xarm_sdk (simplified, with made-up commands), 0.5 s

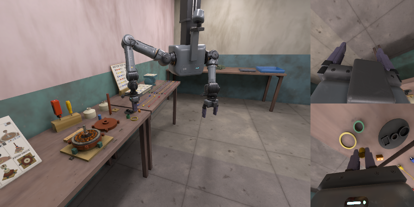R 158 -566 866, 0 1 -100, -98 -18 0, 20. L 461 -44 867, 0 0 -100, 7 -100 0, 94. Base. Camera 1278 -728 1374, -88 27 -38, 31 95 -3
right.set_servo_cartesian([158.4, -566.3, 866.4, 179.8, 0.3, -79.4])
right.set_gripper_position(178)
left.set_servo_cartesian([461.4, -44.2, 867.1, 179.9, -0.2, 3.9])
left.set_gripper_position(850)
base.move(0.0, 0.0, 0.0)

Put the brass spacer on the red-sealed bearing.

right.set_servo_cartesian([182.6, -595.4, 885.0, 180.1, -0.2, -79.5])
right.set_gripper_position(0)
left.set_servo_cartesian([461.5, -44.2, 867.1, 179.9, -0.2, 3.9])
base.move(0.0, -0.3, 0.0)
